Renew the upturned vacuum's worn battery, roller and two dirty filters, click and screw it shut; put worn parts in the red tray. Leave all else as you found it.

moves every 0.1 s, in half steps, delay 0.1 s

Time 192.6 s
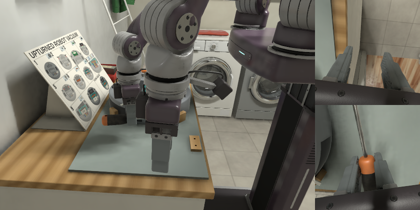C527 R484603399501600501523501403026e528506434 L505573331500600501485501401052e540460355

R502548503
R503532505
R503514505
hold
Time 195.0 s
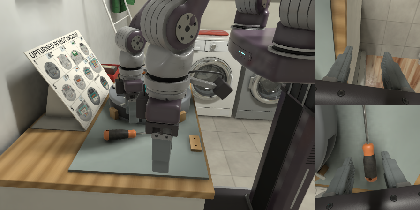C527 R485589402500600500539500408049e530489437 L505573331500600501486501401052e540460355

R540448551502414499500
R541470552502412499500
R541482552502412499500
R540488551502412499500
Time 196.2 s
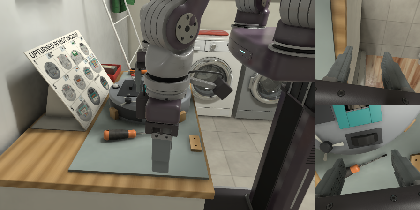C527 R499580420500600500600500495080e536467446 L505573331500600501486501401052e540460355

B500479500
B500464500
B500452501
B500444501
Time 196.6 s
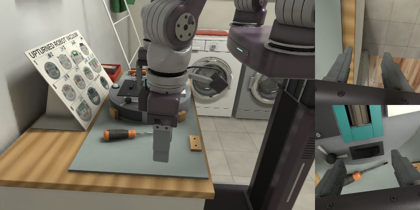C527 R500580434500600501600500495080e536467460 L506573344500600501486501401052e541460369

B500440500
B500442500
B500448501
B500458501
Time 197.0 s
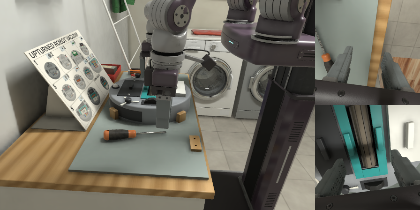C527 R501579459500600500600500496080e537468483 L507573370500600500486500401052e542460393

B500471500
B500485500
hold
hold
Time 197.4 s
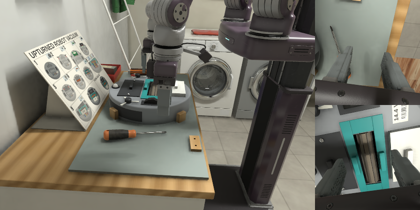C527 R501579467500600500600500496080e537468491 L507573378500600500486500401052e542460401

hold
hold
hold
hold
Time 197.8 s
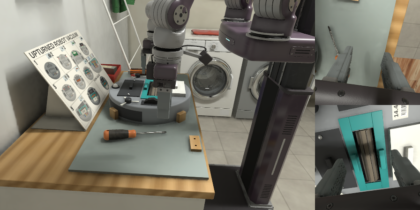C527 R501579466500600500600500496080e537467491 L507573377500600501486501401052e542460401

hold
hold
hold
R499510484
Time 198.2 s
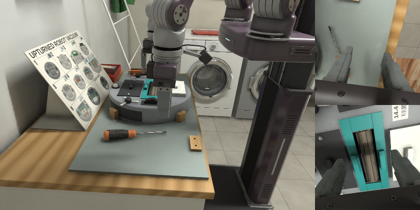C527 R501580466500600500600500496080e537468491 L507573377500600501486501401052e542460401

R497522466
R496534464
R499540472
R500542486
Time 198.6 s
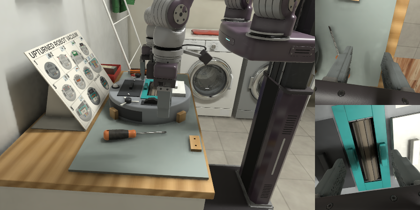C527 R500587459501600501600499496080e536475486 L507573377500600501486501401052e542460401

R501538497
R501524502
hold
hold
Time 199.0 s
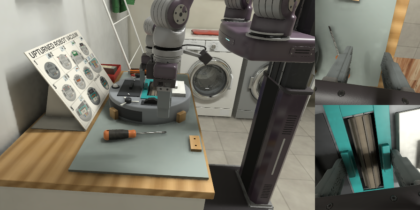C527 R500592458500600500600500496080e535480485 L507573377500600501486501401052e542460401

R501498502498500501460
R501498502500500500460
R502498503500500500490
R502498503500500500490
R502498503500500500490
hold
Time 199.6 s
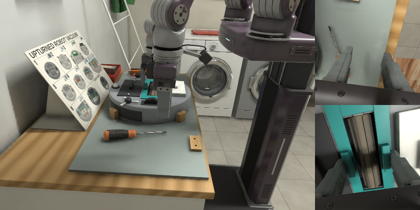C527 R500592458500600500600500496075e535480485 L507573377500600501486501401052e542460401

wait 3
R502488503
R502480503
R501472502
R498468501
R479460501
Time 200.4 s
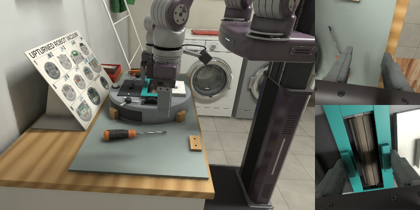C527 R500588458500600500600500496075e536476486 L507573377500600501486501401052e542460401

R456456505
R422470507
R403492508
R419518507
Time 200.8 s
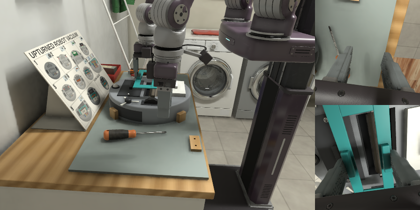C527 R488581459501600500600499496075e530481489 L507573377500600501486501401052e542460401

R451536505
R479540504
R497536502
R503522501
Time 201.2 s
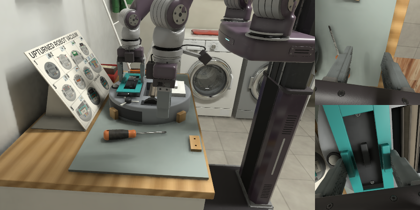C527 R478589459501600500600499495075e526491489 L507573377500600501486501401052e542460401

hold
hold
hold
hold
R504500502500500500510
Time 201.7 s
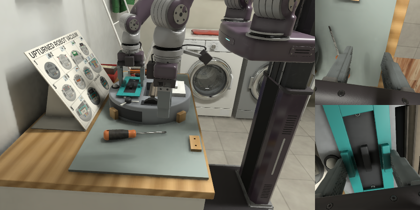C527 R478590459500600500600500496075e526492489 L507573377500600501486501401052e542460401

R504500502500500500505
R501498502
hold
R501486502
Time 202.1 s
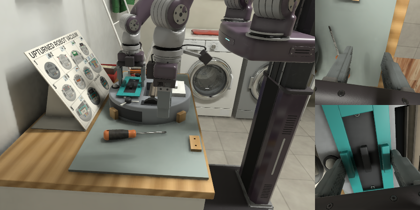C527 R478591459500600500600500496080e526492489 L507573377500600501486501401052e542460401

R504468502
R520460506
R551468510
R577480512
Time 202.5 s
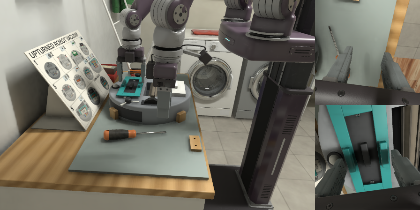C527 R481585460500600500600500496080e529483489 L507573377500600501486501401052e542460401

R591492516
R582504514500500500462
R562514512
R539514508
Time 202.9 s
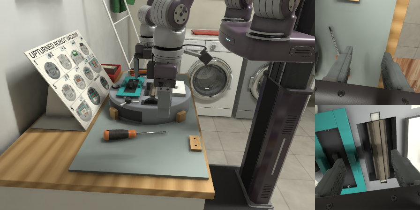C527 R497584463499600500600501496060e535473489 L507573377500600501486501401052e542460401

R517508504
R506500501
hold
hold
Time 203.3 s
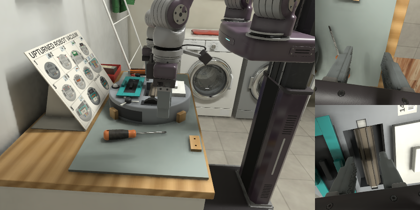C527 R500586463500600500600500496042e536473489 L507573377500600501486501401052e542460401

hold
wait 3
R502514503
R502530503
R500538504
